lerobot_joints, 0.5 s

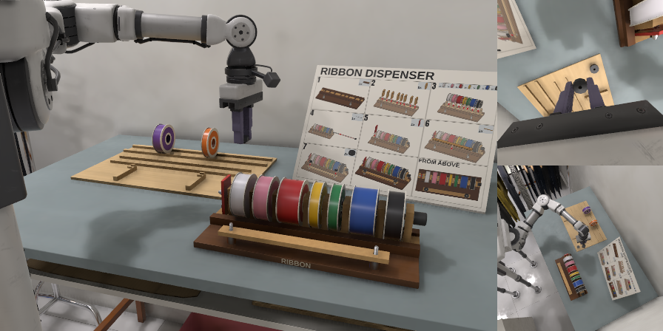R joints -46 102 92 105 80 85 32, 730 -60 133, 1 0 -100, -100 1 -1, 26. Torso joints 609. Base. Camera -62 -500 383, 83 45 -33, 47 -88 -2
{"j1.pos": -45.8, "j2.pos": 101.6, "j3.pos": 92.0, "j4.pos": 105.1, "j5.pos": 79.8, "j6.pos": 85.0, "j7.pos": 32.0, "grip.pos": 23, "t1.pos": 608.6, "forward.pos": 0.0, "left.pos": 0.0, "turn_left.pos": 0.0}

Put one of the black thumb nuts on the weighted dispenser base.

{"j1.pos": -47.1, "j2.pos": 103.8, "j3.pos": 88.4, "j4.pos": 124.3, "j5.pos": 77.7, "j6.pos": 83.5, "j7.pos": 10.2, "grip.pos": 17, "t1.pos": 608.8, "forward.pos": 0.0, "left.pos": 0.0, "turn_left.pos": 0.0}
